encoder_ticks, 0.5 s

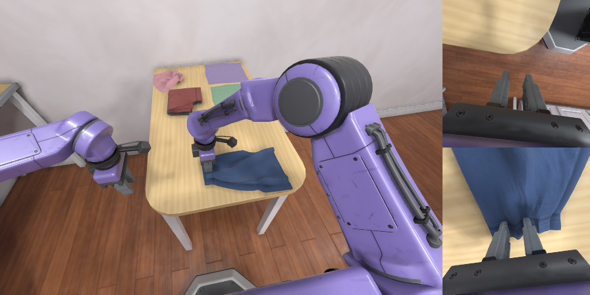R joints 130 -12 24 86 -2 -52 -41, 516 -31 819, 0 0 -100, -100 0 0, 26. L joints 124 56 58 121 76 94 -59, 426 208 910, 0 0 -100, -100 -1 0, 26. Torso joints 671. Base. Head -10 50. Camera 126 -13 1383, 63 -11 -76, -18 -98 0
3522,1911,2319,3022,2030,1451,1582,26,3464,2687,2710,3427,2918,3123,1373,26,671,0,0,2048,1933,2616

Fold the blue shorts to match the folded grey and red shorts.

3519,1911,2319,3018,2030,1450,1582,40,3463,2687,2710,3426,2919,3123,1372,26,671,0,0,2048,1933,2616
